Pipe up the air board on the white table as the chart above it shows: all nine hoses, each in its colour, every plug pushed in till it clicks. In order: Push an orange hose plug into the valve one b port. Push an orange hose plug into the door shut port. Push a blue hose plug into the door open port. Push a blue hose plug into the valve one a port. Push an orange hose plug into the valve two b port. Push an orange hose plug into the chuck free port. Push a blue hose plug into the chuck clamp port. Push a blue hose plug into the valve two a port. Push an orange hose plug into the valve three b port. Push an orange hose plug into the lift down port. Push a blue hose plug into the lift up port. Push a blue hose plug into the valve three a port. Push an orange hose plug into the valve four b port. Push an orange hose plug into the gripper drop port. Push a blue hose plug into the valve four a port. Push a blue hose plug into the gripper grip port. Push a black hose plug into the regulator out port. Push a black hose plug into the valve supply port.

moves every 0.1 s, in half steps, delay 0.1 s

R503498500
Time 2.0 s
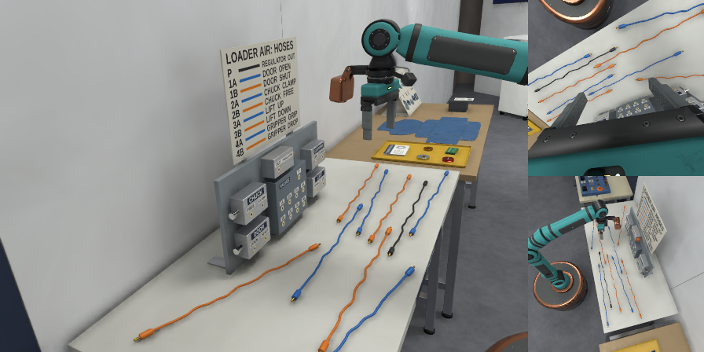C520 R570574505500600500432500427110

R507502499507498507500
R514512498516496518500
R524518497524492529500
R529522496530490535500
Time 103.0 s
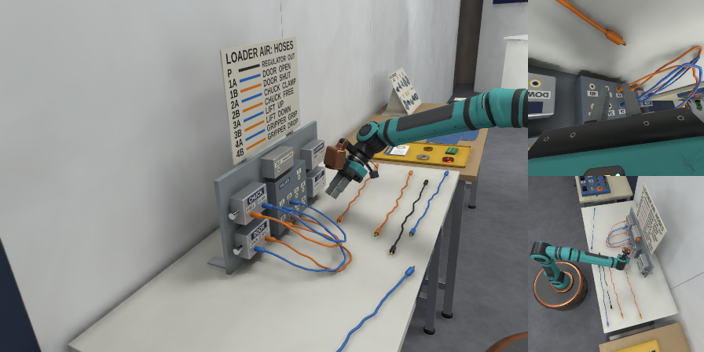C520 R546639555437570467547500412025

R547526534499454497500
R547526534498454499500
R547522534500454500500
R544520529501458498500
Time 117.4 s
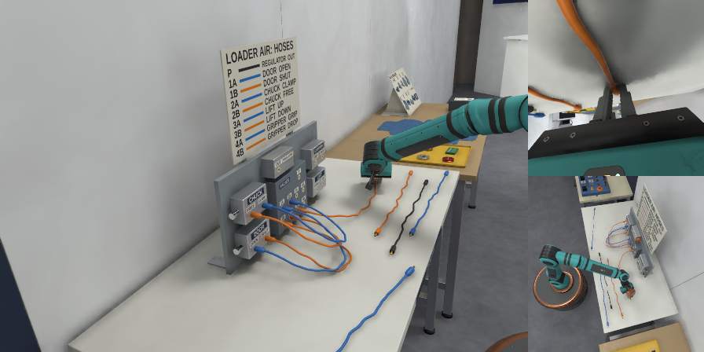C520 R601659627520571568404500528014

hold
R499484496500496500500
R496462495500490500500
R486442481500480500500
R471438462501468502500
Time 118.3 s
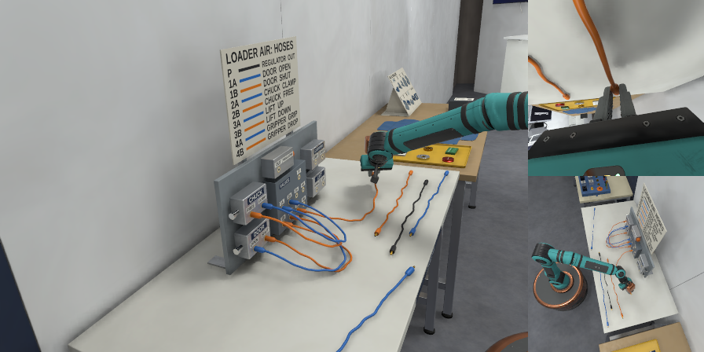C520 R593648617501570571400500501014

R438490425500450500500
R437490425500452502500
R436494426500452502500
R434494426500450502500
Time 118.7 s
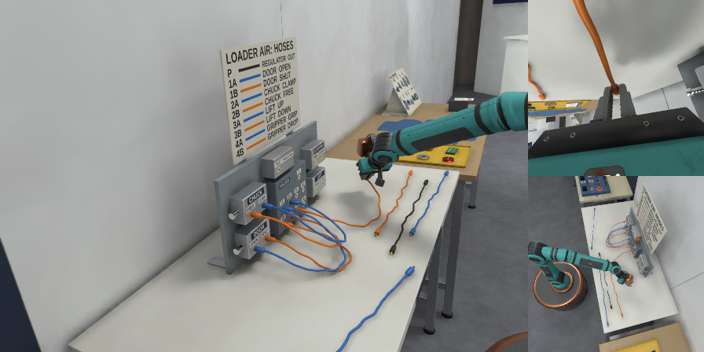C520 R582646605481570568404501473014

R435496427499450502500
R434496428499450502500
R432496430499452502500
R428498432499450502500
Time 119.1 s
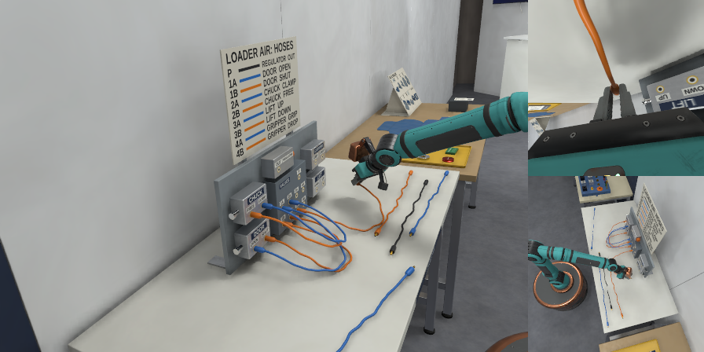C520 R569645591460570559418500443014

R424498438499450502500
R420498443499450502500
R416498458499452501500
R417500476499456501500
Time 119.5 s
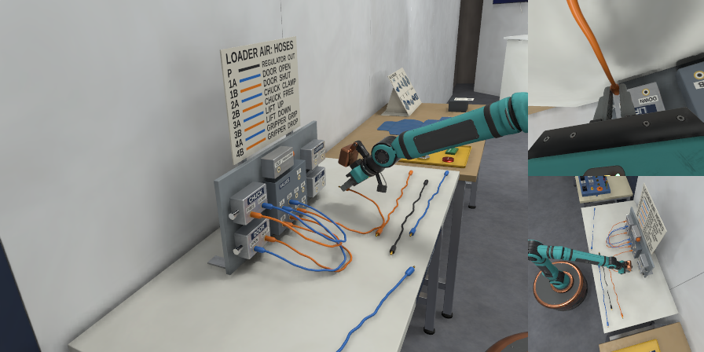C520 R558645582446570546435500424014

R427498495498466501500
R444498507500480500500
R464498511
R483498507
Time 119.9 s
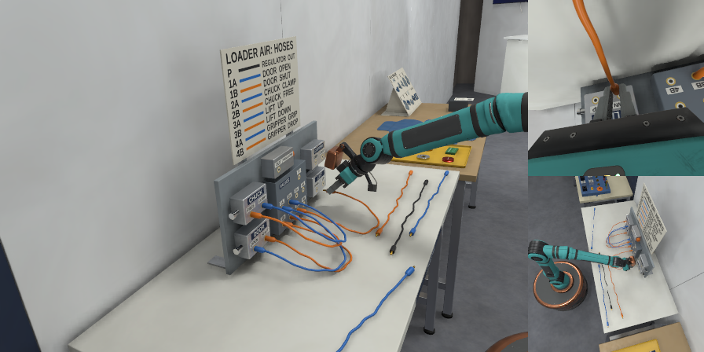C520 R545646581439571536450500413014

hold
hold
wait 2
R497498502
R492498502
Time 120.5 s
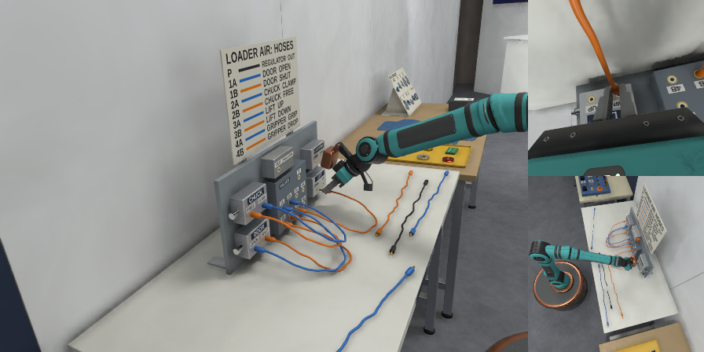C520 R544646582439570536450500413014

R489498504
R489496504
R490496506
R490496506
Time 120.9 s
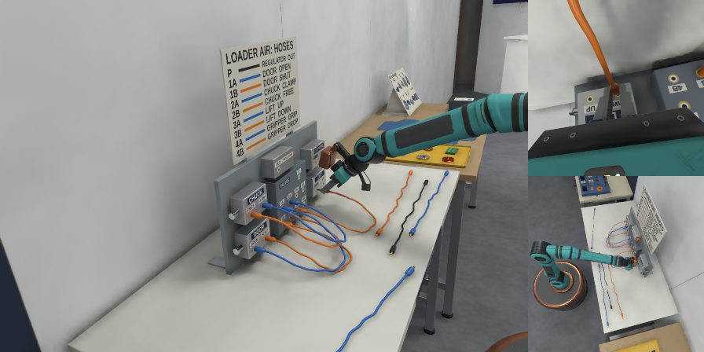C520 R542646583439571536450500413014

R490498506
R488498507
R486498508
R486498508
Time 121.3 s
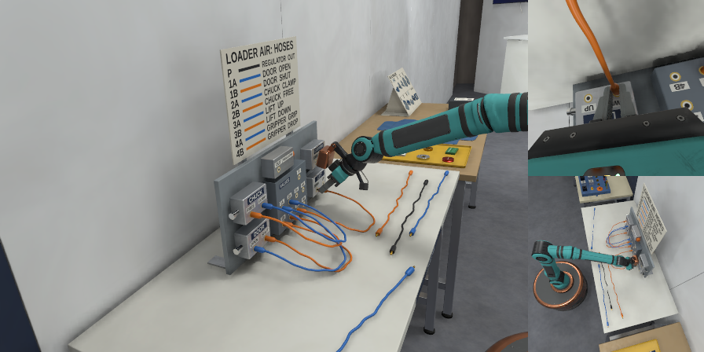C520 R540646584439571535450500413014

R486498508
R484498509
R483498510
R502498499500500500500
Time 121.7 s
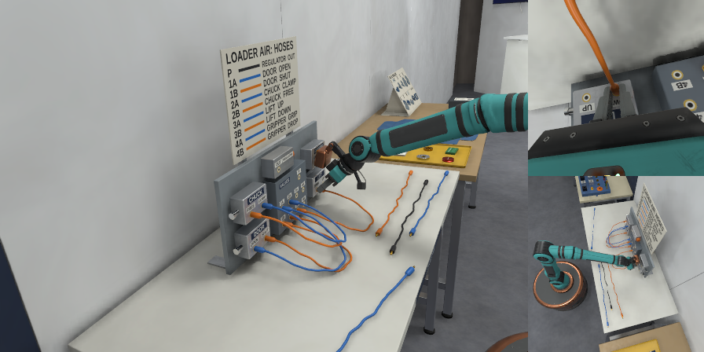C520 R539646585439571535450500413014

R502498499501500502500
hold
hold
hold
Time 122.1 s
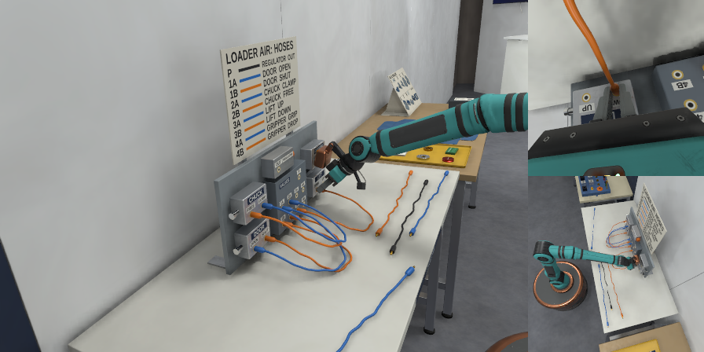C520 R539646585439571535450500413014

hold
R499498498500500500514
R501498497501500502511
R502498496
R507496496
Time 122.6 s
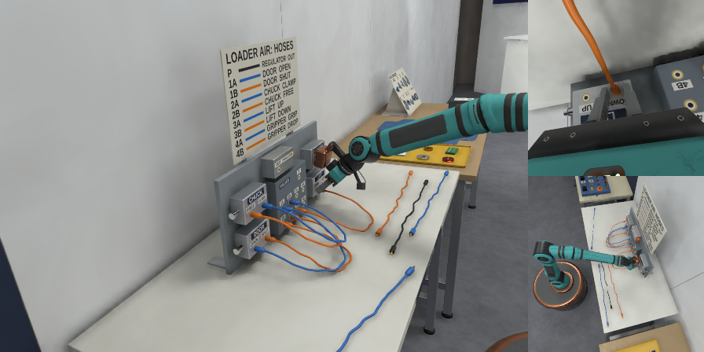C520 R539646585438570535450500413025

R509492495
R516478491500502500500
R524462482500506500500
R536452458500518500500
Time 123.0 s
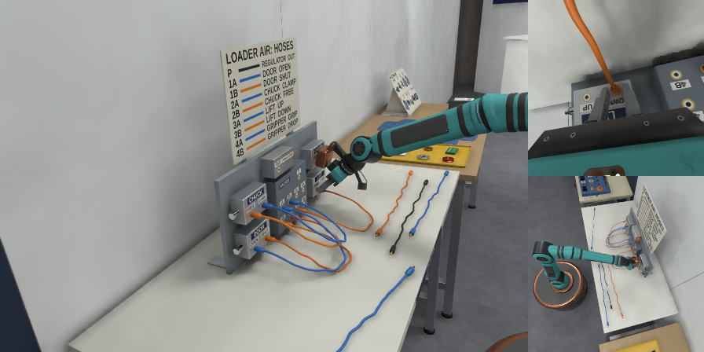C520 R540644584438570536450500414025

R542456433500528500500
R541466415500536500500
R537476406500538500500
R534486403499540498500
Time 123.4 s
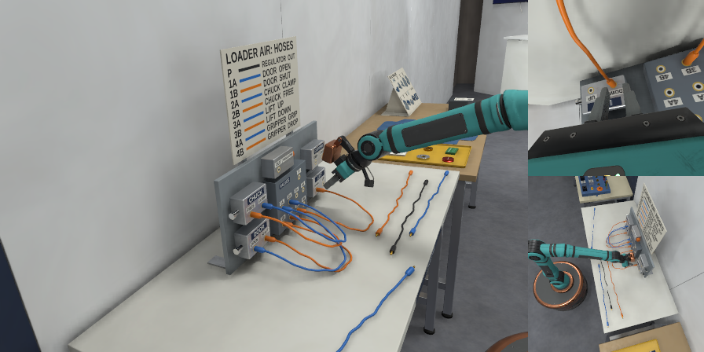C520 R547637573445570545437500423025

R531490396499542498500
R532492390500544500500
R532492384501546501500
R533496381500546500500
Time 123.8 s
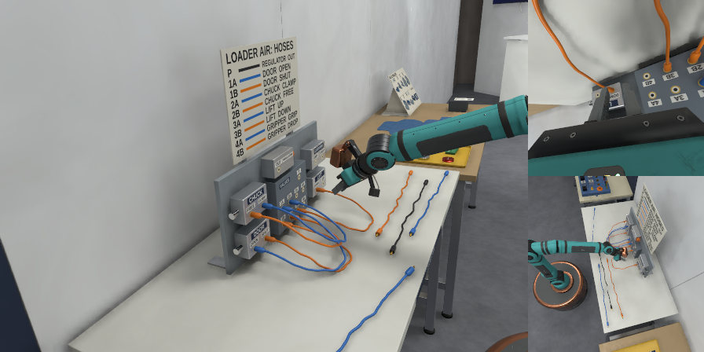C520 R553636552460571558418500443025

R532496379500548500500
R532502378498548499500
R532504377500548500500
R533506377498548499500
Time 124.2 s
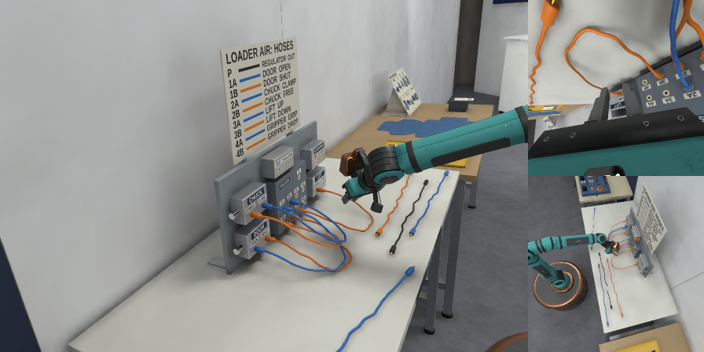C520 R558636534475570567406500465025

R532508378498548499500
R531510376498548500500
R530512375498548498500
R531514377498548498500
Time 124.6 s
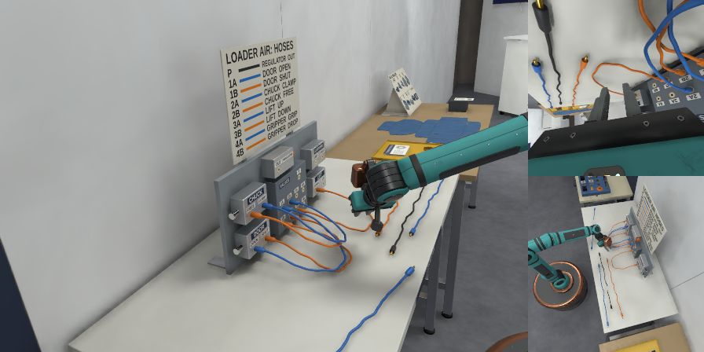C520 R563637512494570571400499493025

R531516377498548498500
R532520377498550498500
R532522378496550498500
R531522379496548499500
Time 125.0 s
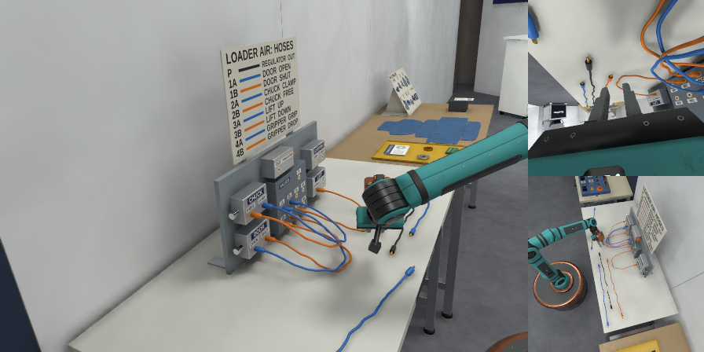C520 R568640491514570570402499521025

R532522382496546499500
R531518389497544499500
R526516405497538497500
R521510428496530497500
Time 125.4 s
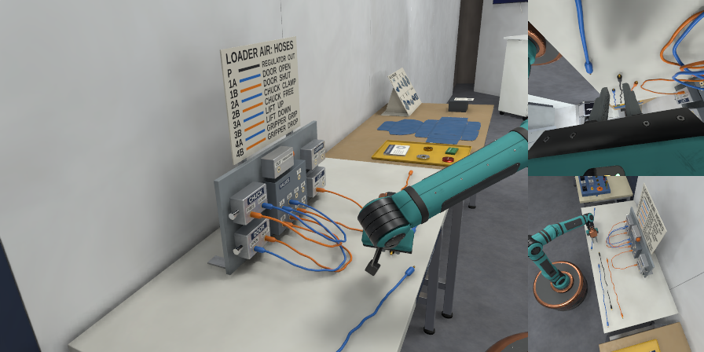C520 R573644472531570564411498546025

R514504456496518497500
hold
hold
hold
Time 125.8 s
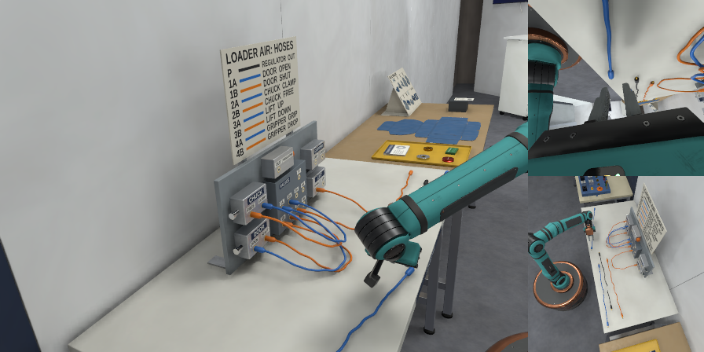C520 R575645464539570560416499555025

hold
hold
hold
R504500502
hold
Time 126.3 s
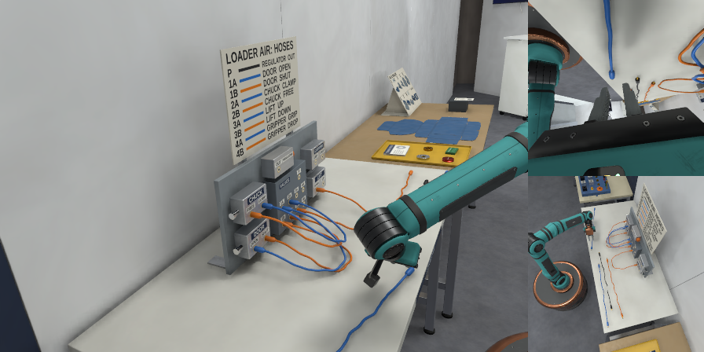C520 R575645464539571559416500555025

hold
hold
R507498503500502500500
R522508519500510500500
R539522537500518500500
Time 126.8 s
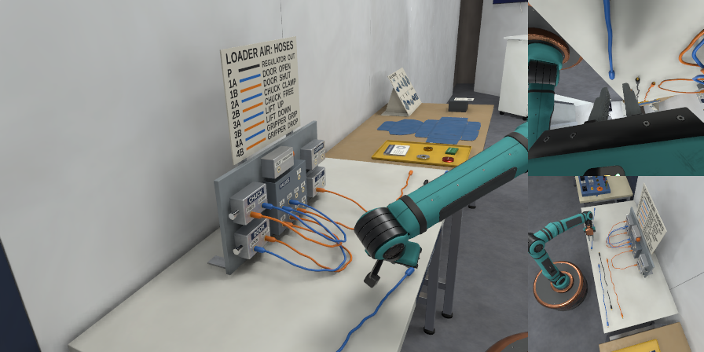C520 R575645465539571559417500555025

R548538549500524500500
R547546547501526502500
R534548534501520502500
R520544517
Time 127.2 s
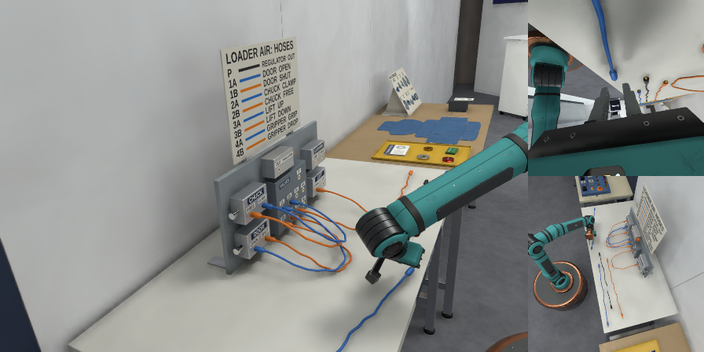C520 R583652472547571553425500566025

R508534506
R504526502
hold
hold
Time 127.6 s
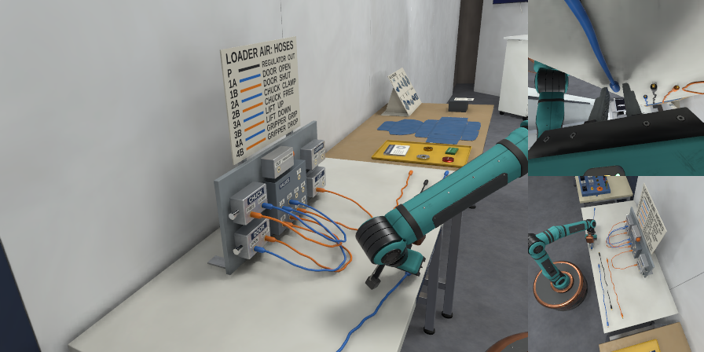C520 R584658474548570552427500568025

hold
hold
R501498499500500500476
hold
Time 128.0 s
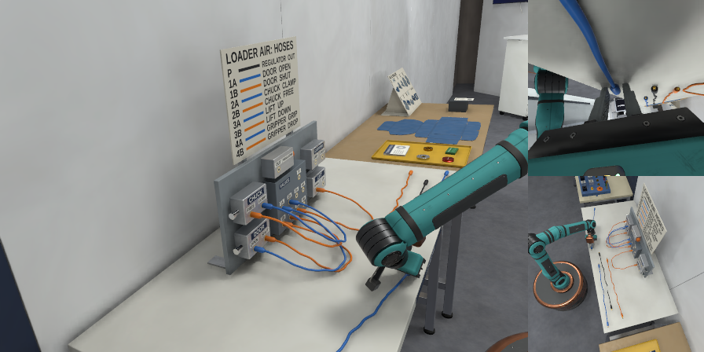C520 R584659474548570552427499568014

hold
hold
R501486504500498500500
R500464508500492500500
R499444528499482501500
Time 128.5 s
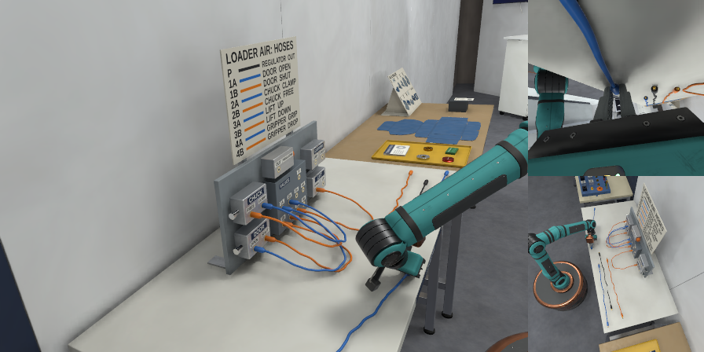C520 R584658474548570552427500568013

R496438558499470501500
R494444587500460500500
R492454603502454499500
R490462609503452501500
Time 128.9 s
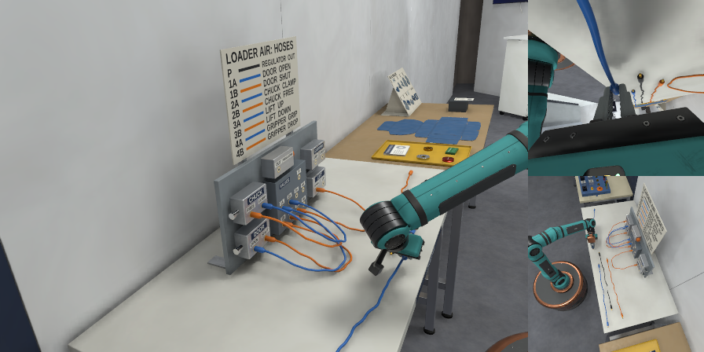C520 R583648484538571559416500554013

R490466613503452501500
R490470613501452502500
R489472613501452502500
R490476613501452502500
